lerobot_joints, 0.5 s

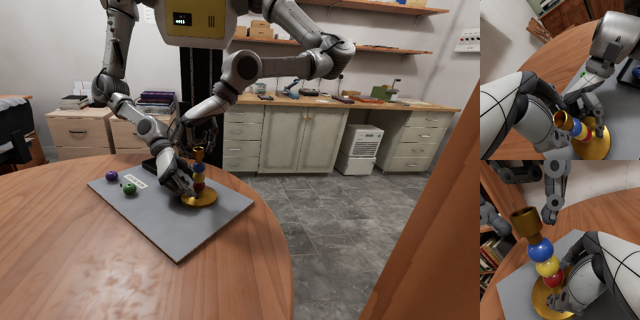R joints 12 17 -55 83 -14 -24 104, 539 46 43, 8 74 -66, 99 -13 -3, 27, tips 14 20 134, 17 80 136, 7 47 79, -11 44 70. L joints 42 43 -69 112 49 -49 10, 538 54 162, -1 1 -100, -40 92 1, 35, tips 14 -25 134, 26 -76 135, 7 -77 135, -11 -44 71. Torso joints 857. Base. Camera 1071 120 392, -90 8 -43, 5 100 6
{"right_j1.pos": 11.6, "right_j2.pos": 17.1, "right_j3.pos": -55.5, "right_j4.pos": 83.5, "right_j5.pos": -14.4, "right_j6.pos": -24.1, "right_j7.pos": 103.7, "right_grip.pos": 26, "right_thumb_x.pos": 13.5, "right_thumb_y.pos": 19.9, "right_thumb_z.pos": 134.2, "right_index_x.pos": 16.8, "right_index_y.pos": 79.6, "right_index_z.pos": 135.5, "right_middle_x.pos": 6.8, "right_middle_y.pos": 47.2, "right_middle_z.pos": 78.9, "right_ring_x.pos": -10.7, "right_ring_y.pos": 43.8, "right_ring_z.pos": 69.8, "left_j1.pos": 42.5, "left_j2.pos": 43.2, "left_j3.pos": -68.7, "left_j4.pos": 112.4, "left_j5.pos": 48.7, "left_j6.pos": -49.2, "left_j7.pos": 10.3, "left_grip.pos": 34, "left_thumb_x.pos": 14.4, "left_thumb_y.pos": -25.1, "left_thumb_z.pos": 133.9, "left_index_x.pos": 25.9, "left_index_y.pos": -76.2, "left_index_z.pos": 134.7, "left_middle_x.pos": 7.2, "left_middle_y.pos": -76.8, "left_middle_z.pos": 135.0, "left_ring_x.pos": -11.1, "left_ring_y.pos": -43.5, "left_ring_z.pos": 71.0, "t1.pos": 857.2, "forward.pos": 0.0, "left.pos": 0.0, "turn_left.pos": 0.0}

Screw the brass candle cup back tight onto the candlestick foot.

{"right_j1.pos": 11.5, "right_j2.pos": 16.5, "right_j3.pos": -55.3, "right_j4.pos": 82.3, "right_j5.pos": -14.9, "right_j6.pos": -23.8, "right_j7.pos": 103.6, "right_grip.pos": 25, "right_thumb_x.pos": 13.6, "right_thumb_y.pos": 22.0, "right_thumb_z.pos": 134.2, "right_index_x.pos": 15.9, "right_index_y.pos": 79.4, "right_index_z.pos": 135.6, "right_middle_x.pos": 6.8, "right_middle_y.pos": 47.2, "right_middle_z.pos": 78.6, "right_ring_x.pos": -10.7, "right_ring_y.pos": 43.2, "right_ring_z.pos": 69.2, "left_j1.pos": 25.5, "left_j2.pos": 24.5, "left_j3.pos": -58.2, "left_j4.pos": 112.8, "left_j5.pos": 1.7, "left_j6.pos": -85.1, "left_j7.pos": 63.1, "left_grip.pos": 34, "left_thumb_x.pos": 14.1, "left_thumb_y.pos": -25.6, "left_thumb_z.pos": 133.9, "left_index_x.pos": 25.9, "left_index_y.pos": -76.3, "left_index_z.pos": 134.7, "left_middle_x.pos": 7.2, "left_middle_y.pos": -76.5, "left_middle_z.pos": 134.9, "left_ring_x.pos": -11.1, "left_ring_y.pos": -43.9, "left_ring_z.pos": 71.0, "t1.pos": 856.7, "forward.pos": 0.0, "left.pos": 0.2, "turn_left.pos": 0.0}
